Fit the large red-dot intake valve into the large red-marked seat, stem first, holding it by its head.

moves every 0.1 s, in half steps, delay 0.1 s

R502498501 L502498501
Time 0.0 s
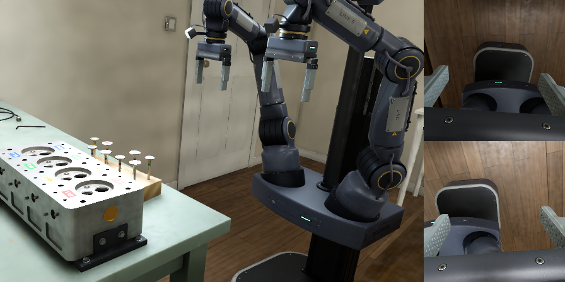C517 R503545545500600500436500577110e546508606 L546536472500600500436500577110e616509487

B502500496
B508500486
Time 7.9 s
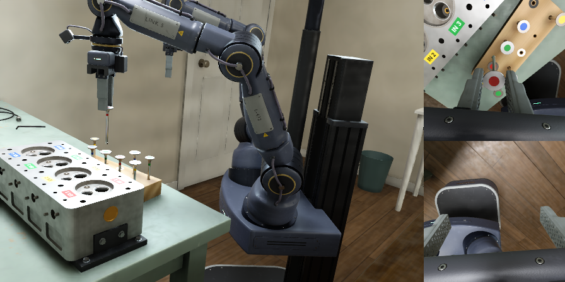C517 R466545587500600500491500600110e536508614 L443552463500600500499500600027e519515465

L518498425500462500500
L519498427498462500500
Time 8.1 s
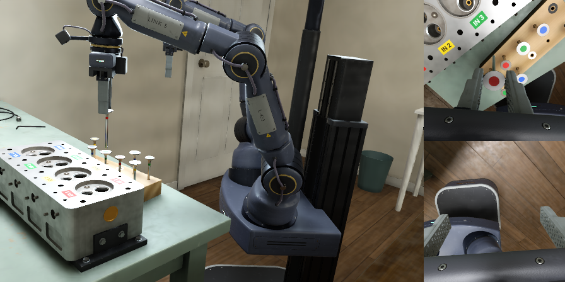C517 R466545587500600500491500600110e536508614 L445552456500600500485500599027e520515463

L518498425498462500500
L517498428500462500500
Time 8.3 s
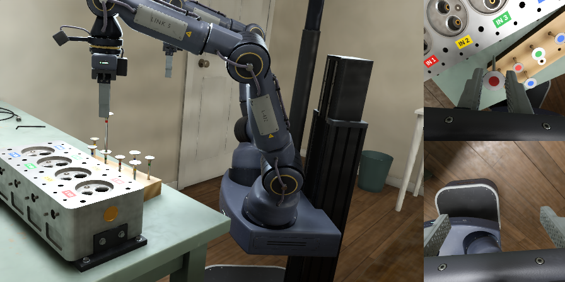C517 R466545587500600500490500600110e536508614 L447552448500600500471500596027e521515461

L516498426500462500500
L517498428500462500500
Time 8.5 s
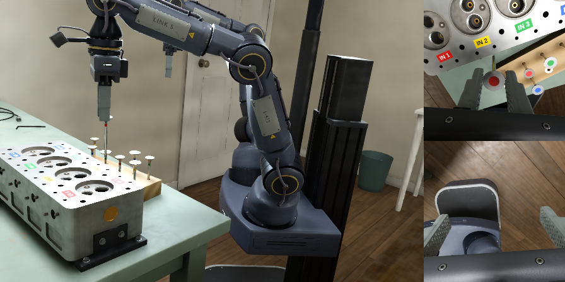C517 R466545587500600500490500600110e536508614 L449552440500600500458500591027e521516460

L519500427500462500500
L518500425500462500500
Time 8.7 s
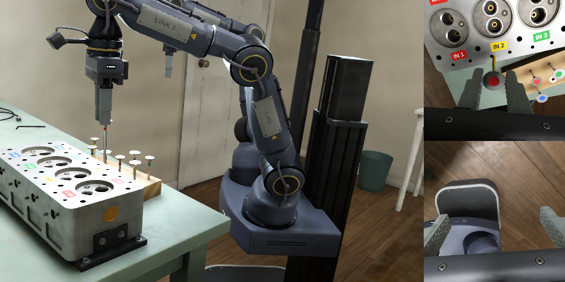C517 R466545587500600500490500600110e536508614 L451552432500600500445500584027e521517458

L516500426498464500500
L517502430498466500500
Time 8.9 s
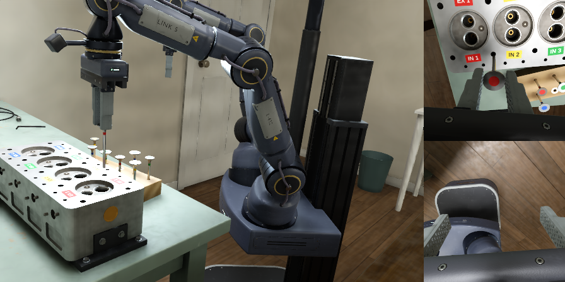C517 R466545587500600500490500600110e536508614 L452552424500600500435500576027e520518456

L515506445500476500500
L509510463500488500500
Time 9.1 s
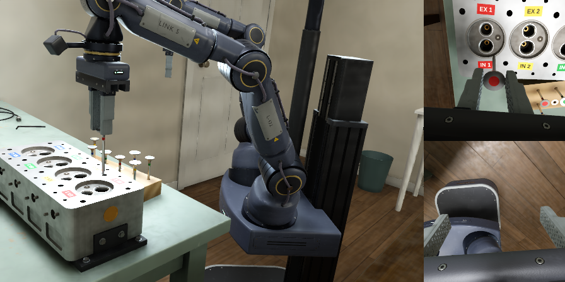C517 R466545587500600500490500600110e536508614 L454553418500600500428500569027e519519454

L505508480
hold
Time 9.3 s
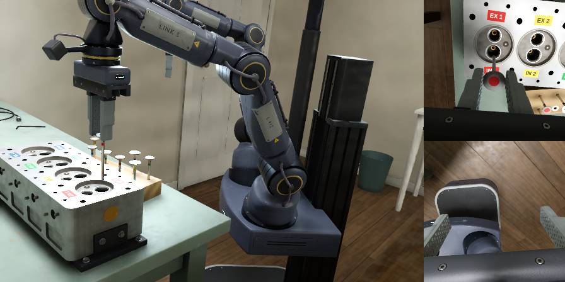C517 R466545587500600500490500600110e536508614 L454554416500600500427500568027e519520453

hold
hold
hold
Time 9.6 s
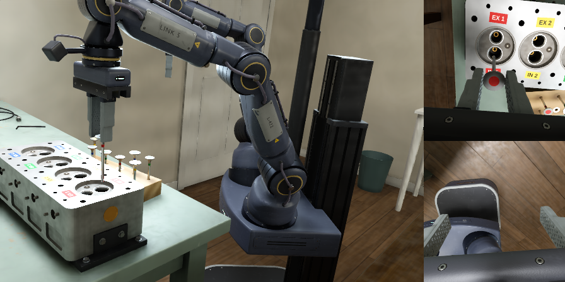C517 R466545587500600500490500600110e536508614 L454554415500600500427500568027e519520453

hold
L500512502
L500526502
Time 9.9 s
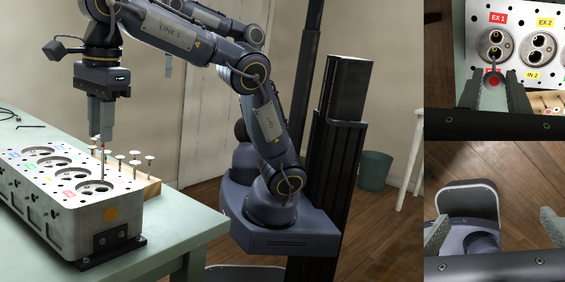C517 R466545587500600500490500600110e536508614 L454555415500600500427500568027e519520453

L500538502
L502538501
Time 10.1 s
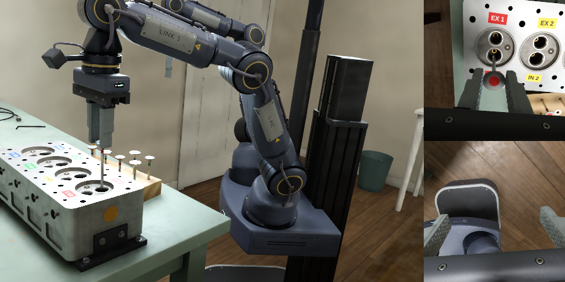C517 R466545587500600500490500600110e536508614 L454559416500600500427500568027e520519453

L502532501
L502522501
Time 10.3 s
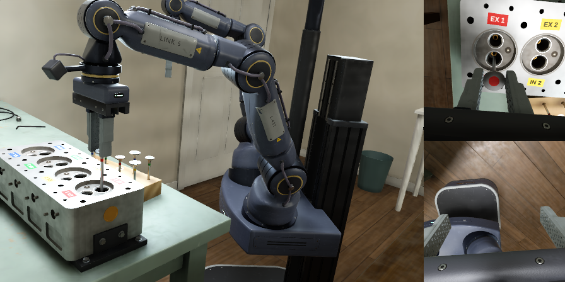C517 R466545587500600500490500600110e536508614 L454563416500600500427500568027e522518453

L502510501
hold
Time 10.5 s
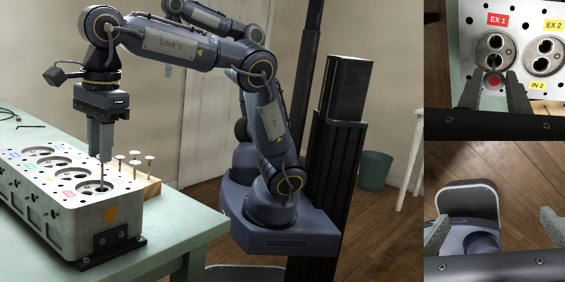C517 R466545587500600500490500600110e536508614 L454565416500600500427500568027e522518453

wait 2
L500502500
L500504500
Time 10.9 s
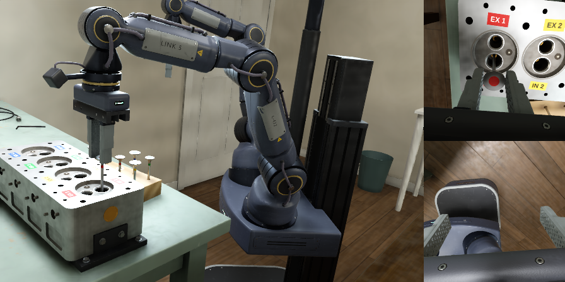C517 R466545587500600500490500600110e536508614 L454565416500600500427500568027e522518453

L502508500
L502508501
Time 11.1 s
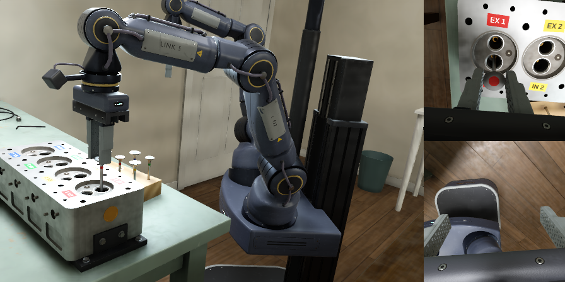C517 R466545587500600500490500600110e536508614 L454565416500600500427500568027e522518453

L502508501
L502508500
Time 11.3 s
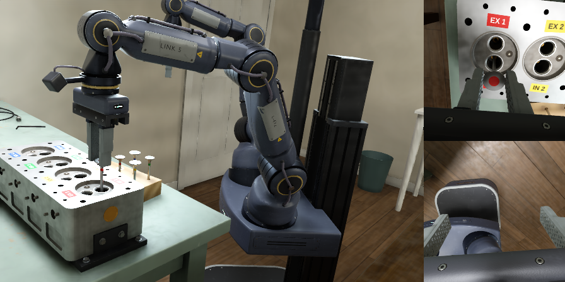C517 R466545587500600500490500600110e536508614 L454567416500600500427500568027e522518453

L502508500
L502510500
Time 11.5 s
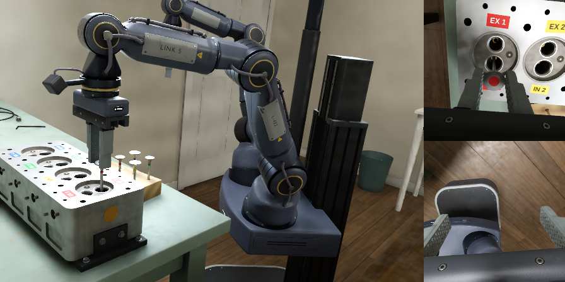C517 R466545587500600500491500600110e536508614 L454568416500600500427500568027e522518453

L502510501
L502510500
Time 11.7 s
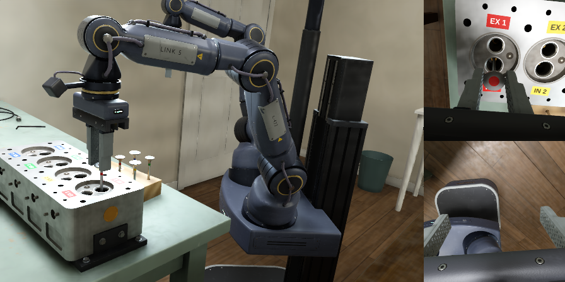C517 R466545587500600500491500600110e536508614 L454569416500600500427500568027e523518453

L502510500
L502510500
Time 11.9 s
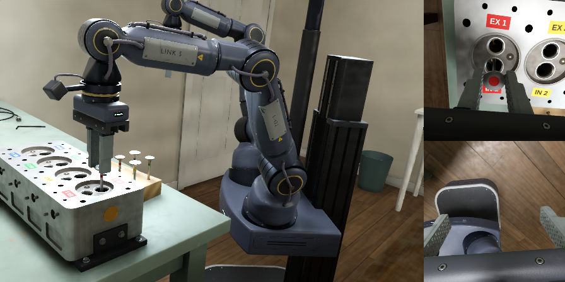C517 R466545587500600500490500600110e536508614 L454570416500600500427500568027e523518452

L502512500
L502512500
